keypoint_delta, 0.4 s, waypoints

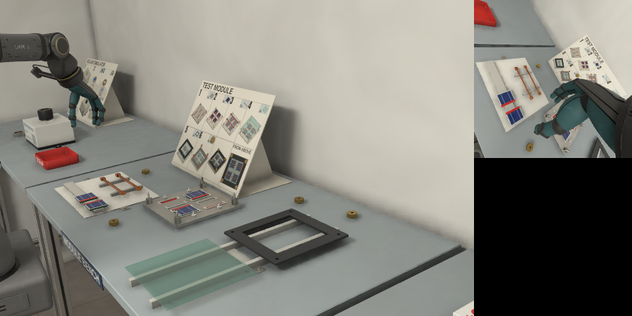R -421 312 1386, -13 99 -11, 58 17 80, 57, tips 13 5 105, 18 74 105, 3 74 106. Base. Camera 565, -2 30 95, 100 8 0

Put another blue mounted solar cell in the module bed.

R442651549502514542550492508t500500500i500500500m500500500
